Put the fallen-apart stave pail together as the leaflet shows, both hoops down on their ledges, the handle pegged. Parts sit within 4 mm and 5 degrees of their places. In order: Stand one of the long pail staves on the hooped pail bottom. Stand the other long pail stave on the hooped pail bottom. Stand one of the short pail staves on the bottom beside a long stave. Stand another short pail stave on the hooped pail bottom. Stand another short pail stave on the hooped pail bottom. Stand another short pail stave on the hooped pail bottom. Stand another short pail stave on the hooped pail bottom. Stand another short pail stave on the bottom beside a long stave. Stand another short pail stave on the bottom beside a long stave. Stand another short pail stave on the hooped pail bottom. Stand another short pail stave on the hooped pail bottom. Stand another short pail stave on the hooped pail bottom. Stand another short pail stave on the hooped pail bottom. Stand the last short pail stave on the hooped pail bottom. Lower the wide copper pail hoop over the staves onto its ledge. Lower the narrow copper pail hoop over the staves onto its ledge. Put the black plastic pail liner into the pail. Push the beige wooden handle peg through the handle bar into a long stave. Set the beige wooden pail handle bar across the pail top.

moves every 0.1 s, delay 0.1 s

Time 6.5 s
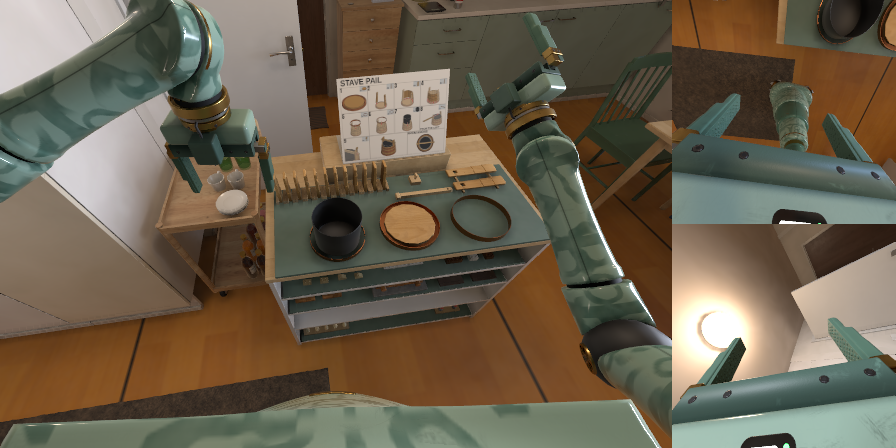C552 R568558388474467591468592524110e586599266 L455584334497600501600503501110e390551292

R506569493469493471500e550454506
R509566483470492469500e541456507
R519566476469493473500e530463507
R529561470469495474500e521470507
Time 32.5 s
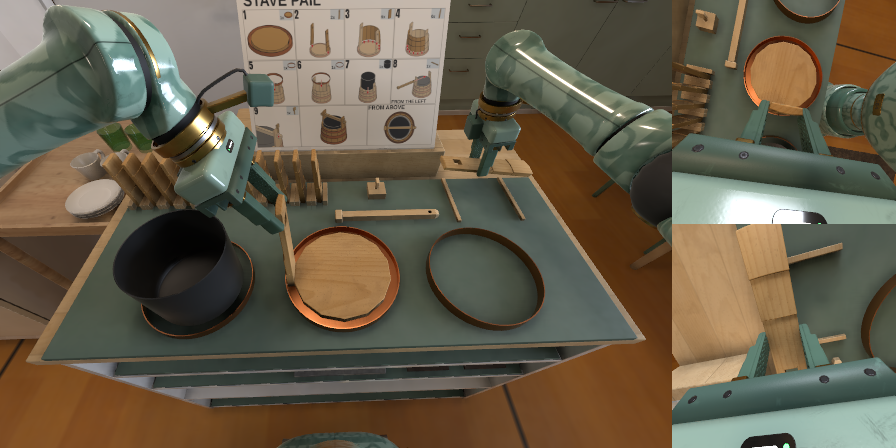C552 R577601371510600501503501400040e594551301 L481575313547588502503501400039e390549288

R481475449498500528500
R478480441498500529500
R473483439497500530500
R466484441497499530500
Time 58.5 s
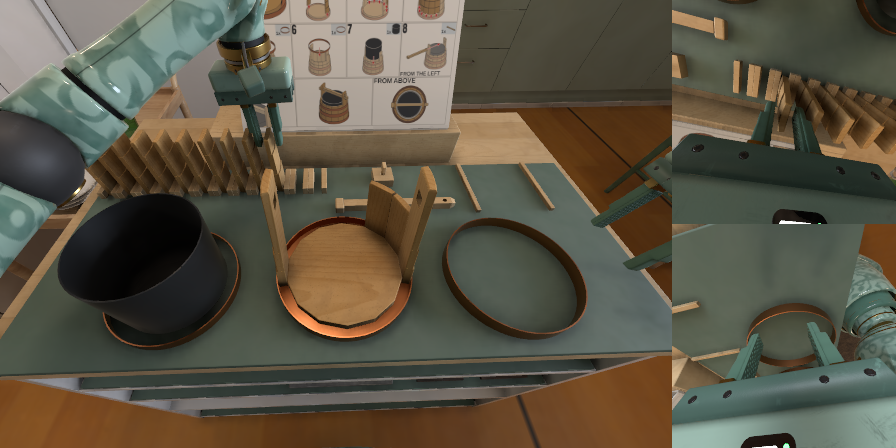C552 R595582305466594499503500400060e638536237 L471576356503600501400503497024e425544302

L500500500500500500476
hold
hold
L500499499
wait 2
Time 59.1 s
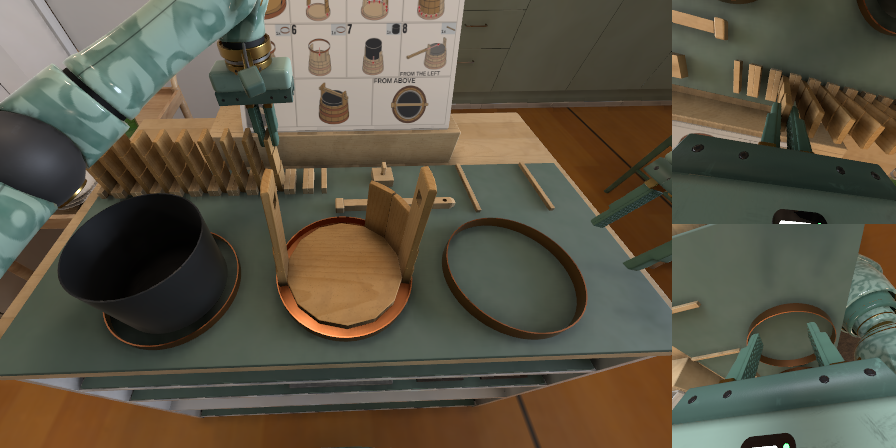C552 R595582305466594499503500400060e638536237 L471576356503600501400503497009e425544302

L499495500
L499491500
L500484499
L501480499500499500500
L503477498500492500500
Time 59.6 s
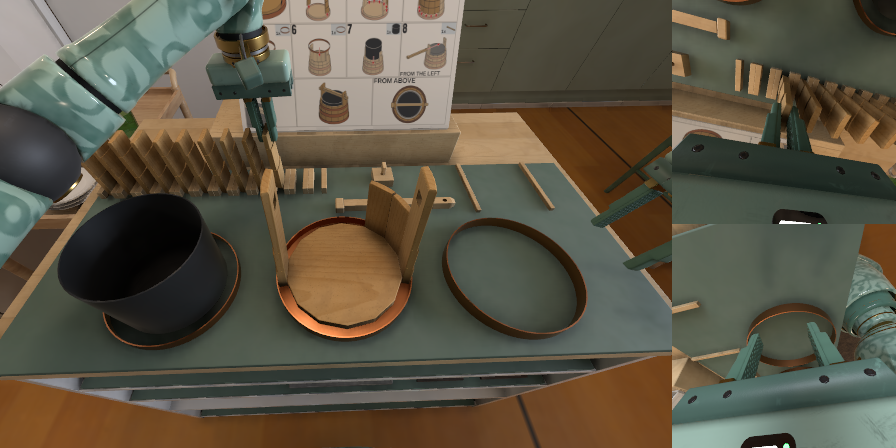C552 R595582305466594499503500400060e638536237 L470574356504600501400504497009e425541303

L508479495500485500500
L520483488500476500500
L532488481499469500500
L543493475499463501500
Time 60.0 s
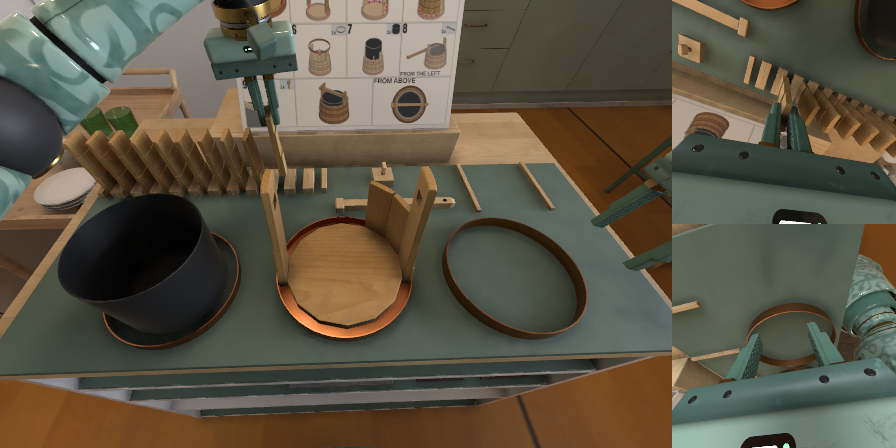C552 R595581305466594499503500400060e638536237 L475565354503600501403504476009e427534303

L548496472500460501500
L550498471500458500500
L549499471500458499500
L542502473501462499500
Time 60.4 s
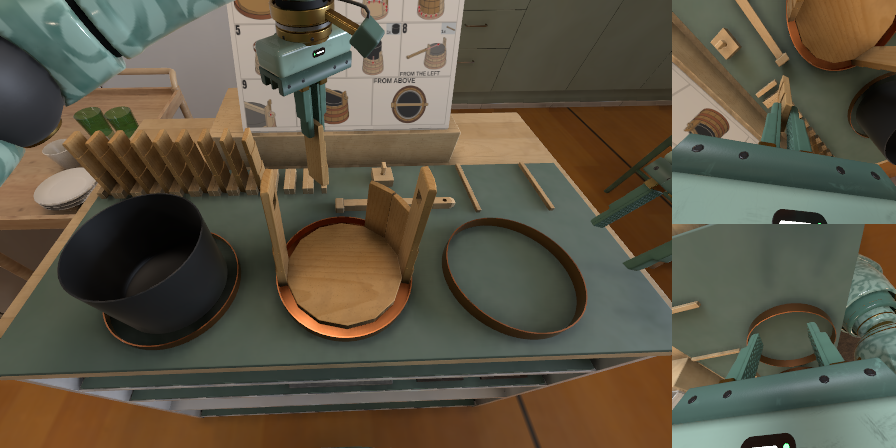C552 R595582305466594499503500400060e638536237 L494563343501600503431503427009e434525302

L533506476501468499500
L519510482500476499500
L508512488500483499500
L501508494500491500500
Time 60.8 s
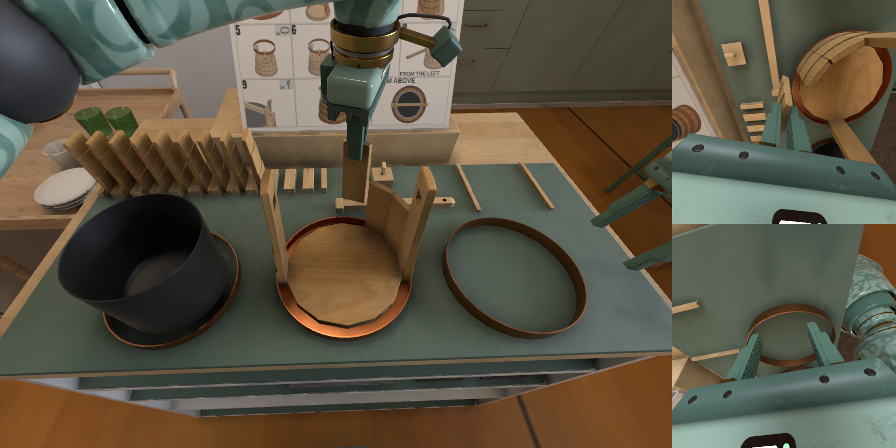C552 R595582305466594499503500400060e638536238 L508566333500600504472504404009e442519301

hold
hold
hold
L499502492
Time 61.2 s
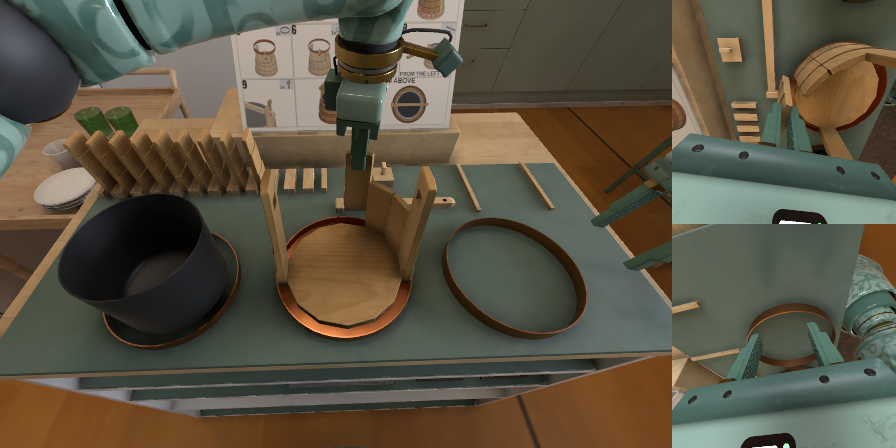C552 R595582305466594499503500400060e638536237 L508568332500600504480504402009e442519301

L497505486499500499500
L497505486
L498504491
L499503495
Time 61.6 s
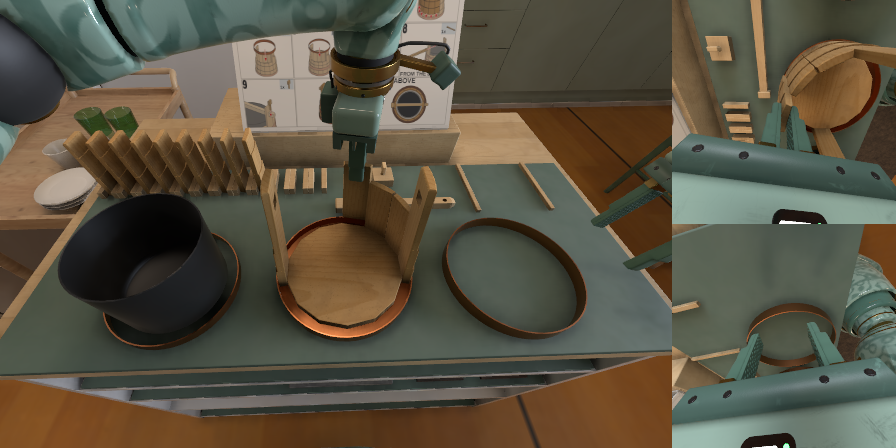C552 R595581305466594499503500400060e638536237 L507570327501600503480504402009e439520302

L500503497
L500505499
L500507500
L500509500
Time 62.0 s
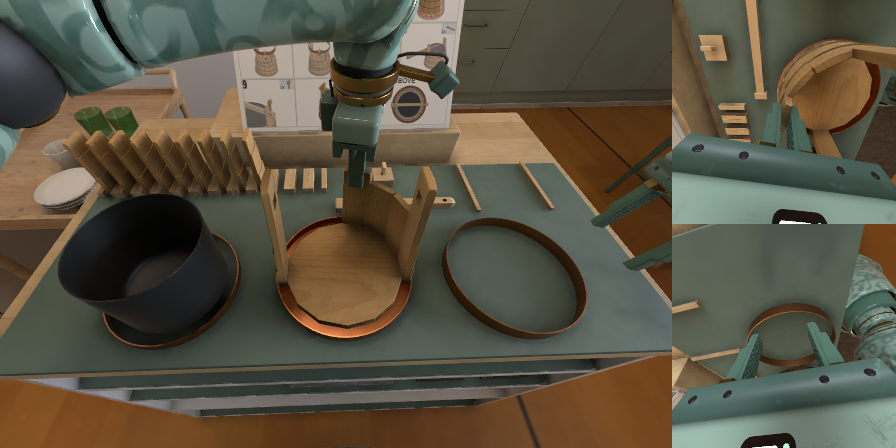C552 R595582305466594499503500400060e638536237 L507572327501600503480503402009e438521302

L500510499
L499508499
L499505499
hold
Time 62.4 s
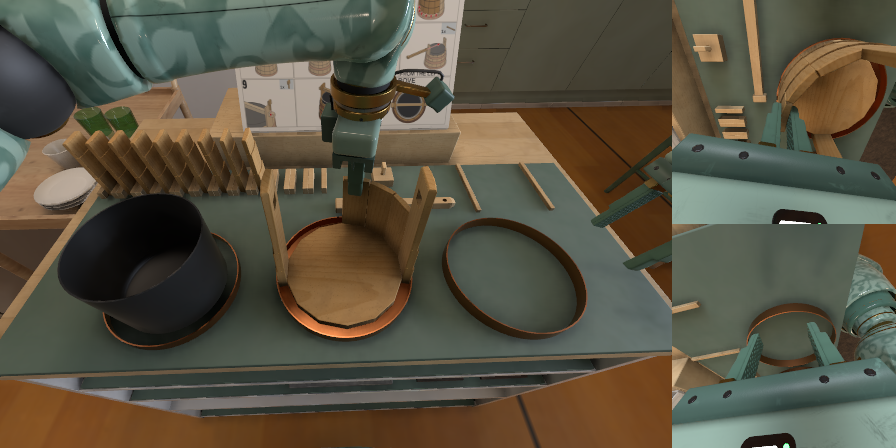C552 R595582305466594499503500400060e638536237 L507575327501600503480503402009e438523302

hold
L500501500
hold
L500501500500500500515
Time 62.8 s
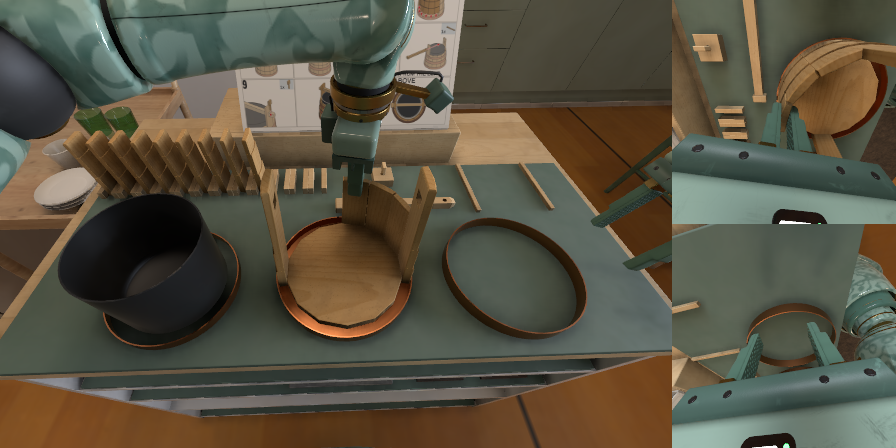C552 R595582305466594499503500400060e638536238 L507576327501600503480503402009e438523302

hold
hold
hold
L500498499
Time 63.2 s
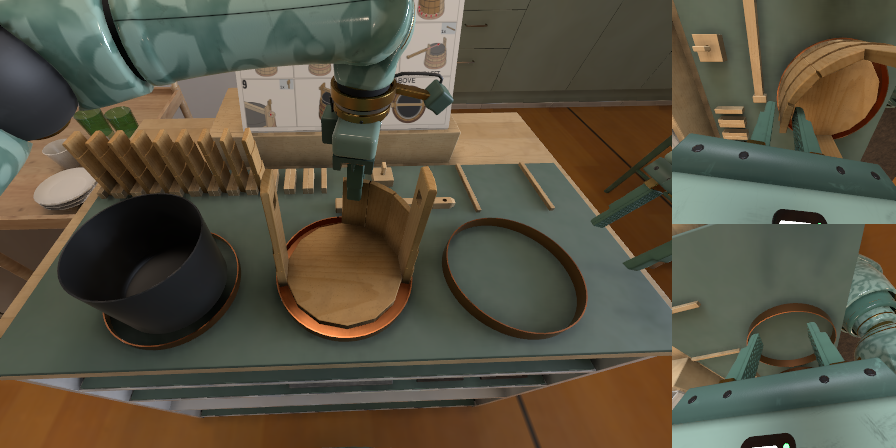C552 R595582305466594499503500400060e638536237 L507576327501600503480503402024e438524302

L500495499
L500489499
L500482499
L499476500500501500500
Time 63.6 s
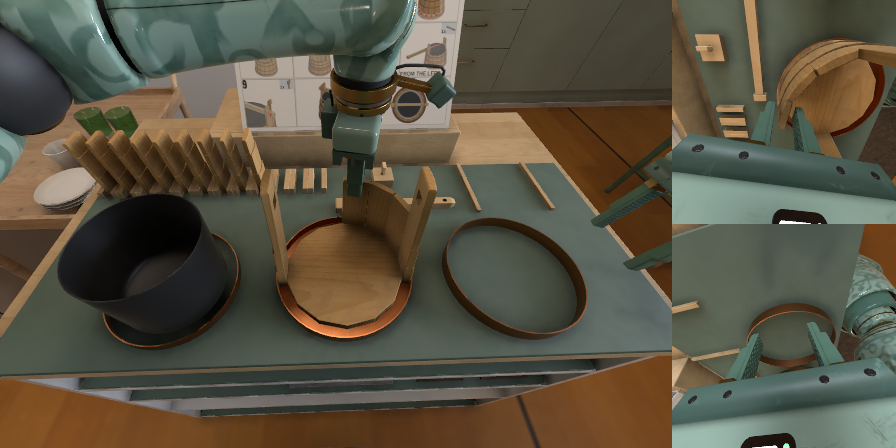C552 R595582305466594499503500400060e638536237 L507573326501600503480503402024e438522302

L495475503500508500500
L489477507500516500500
L474484516500525500500
L459490525499532500500
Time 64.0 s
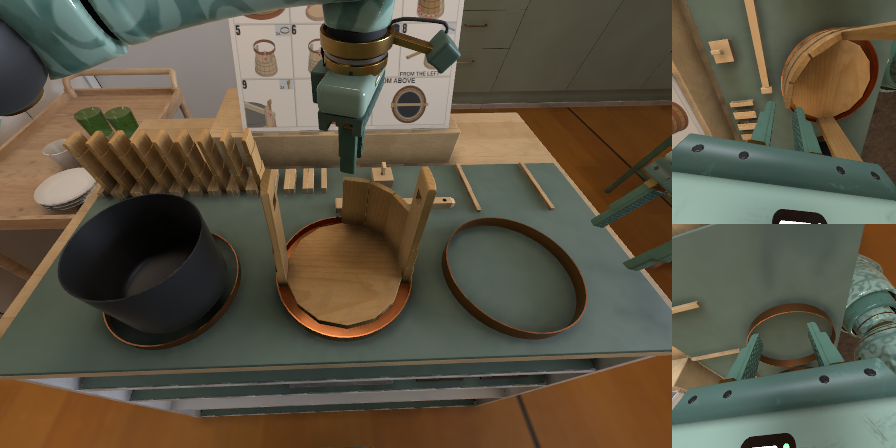C552 R595582305466594499503500400060e638536237 L504563329501600503465503407024e437518301

L449496532499538500500
L445498535500541500500
L443500536501542500500
L444502535501541500500e482525500
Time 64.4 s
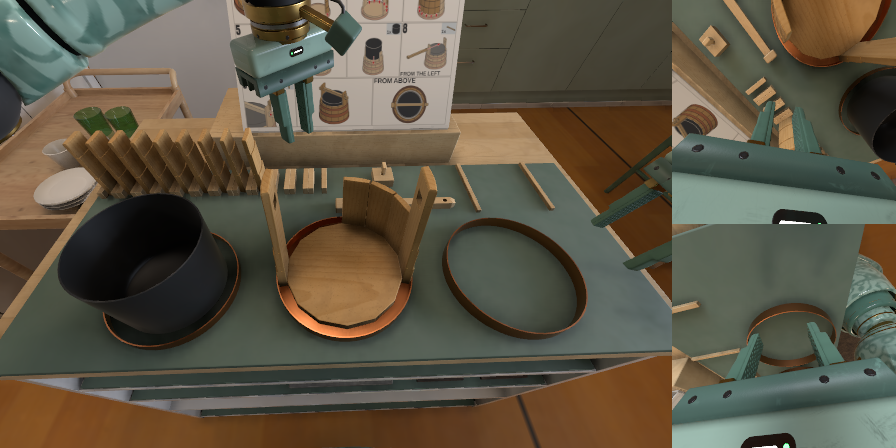C552 R595582305466594499503500400060e638536237 L483561342503600501420503440024e426525301

L449505531501538500500e488523500
L459508526501532500500e493517500
L474512516501524500500e495512499
L488516507501516500500
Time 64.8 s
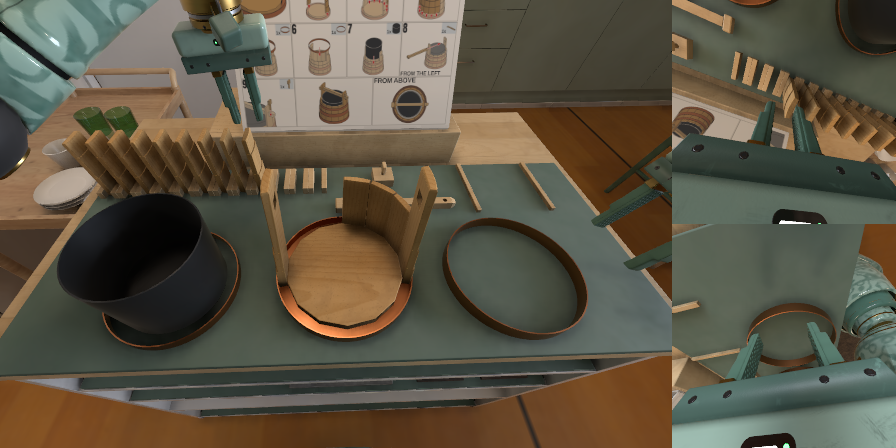C552 R595581305466594499503500400060e638536237 L463564355504600500401504487024e420534301

L496511502501508501500
hold
hold
L501499499500500500500
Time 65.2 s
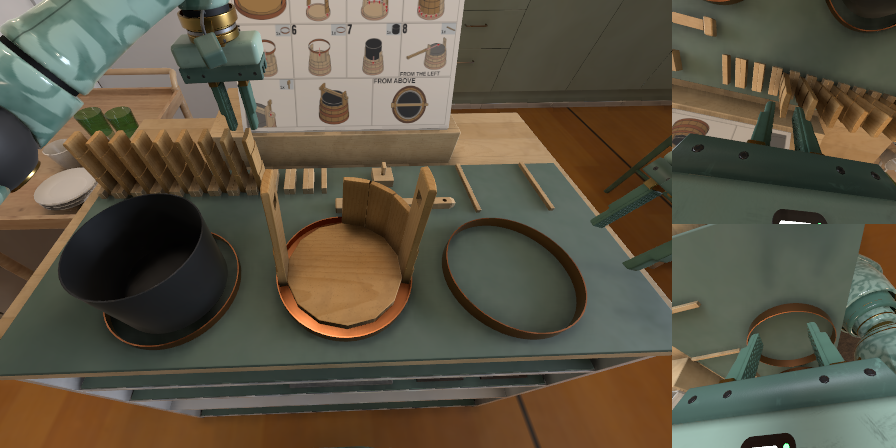C552 R595582305466594499503500400060e638536237 L461568356504600500400504497024e419538301

L501500499
L500505500
L500512499500499499500
L500517499
L500518499
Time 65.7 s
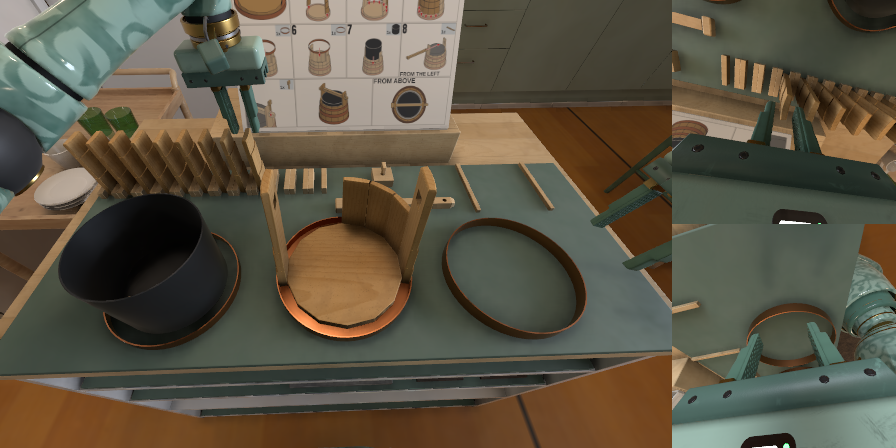C552 R595582305466594499503500400060e638536238 L462569356504600500400504497024e419539301

L500513500
L500507500
hold
hold
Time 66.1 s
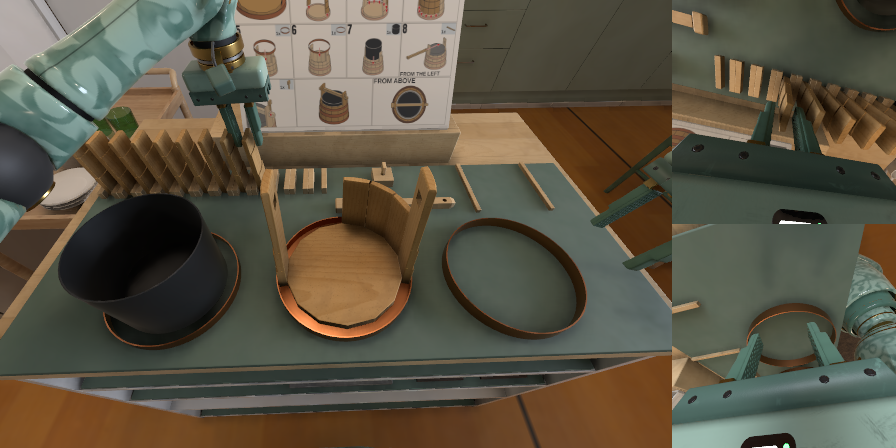C552 R595582305466594499503500400060e638536237 L462576356505600500400505497024e418544301

L499499499500500500476
hold
hold
hold
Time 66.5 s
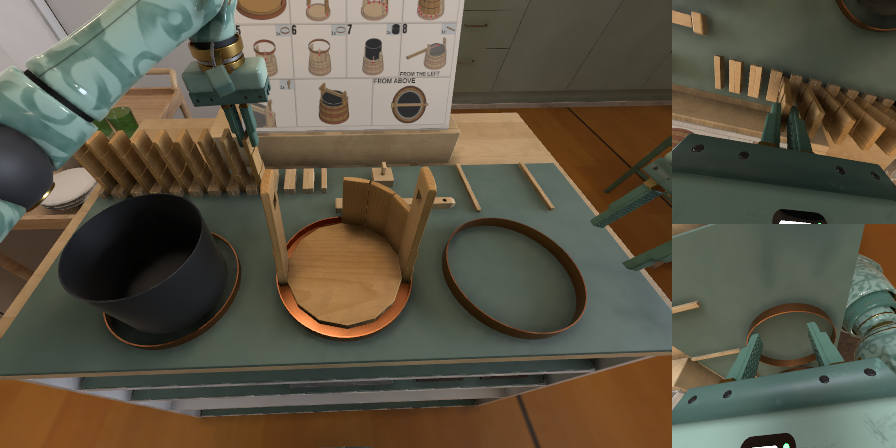C552 R595582305466594499503500400060e638536238 L462576356505600500400505497009e418544301

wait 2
L500495499
L500491500
L500484500
L501480499500499500500
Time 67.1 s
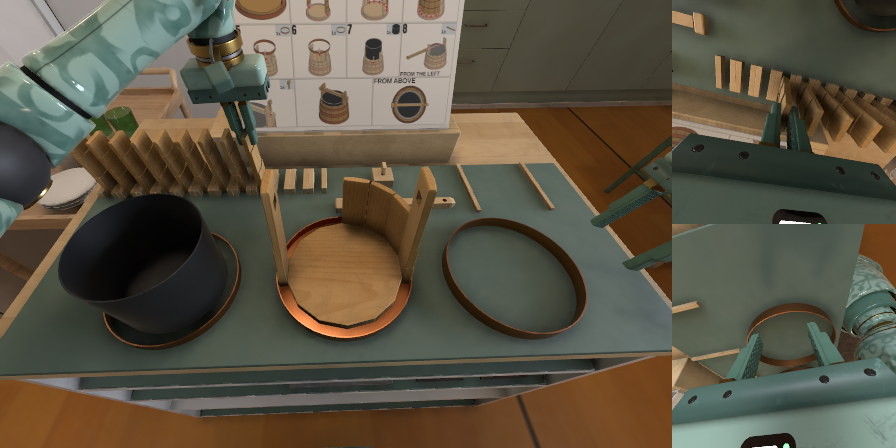C552 R595582305466594499503500400060e638536237 L462575356505600500400505497009e418543301

L502478498500491501500
L505479496500481501500
L515484490500472501500
L524489484500465501500
